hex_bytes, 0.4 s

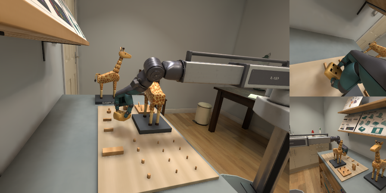R -72 253 572, -5 100 -7, -84 0 55, 10, tips 15 25 121, 16 69 123, 7 32 72, -8 28 65, -17 31 57. Camera 354, 3 28 96, 100 -10 0

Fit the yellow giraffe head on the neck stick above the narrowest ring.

61A8663A78347E34EBFFF8008008008008008008018037EE80180E7F0800800800
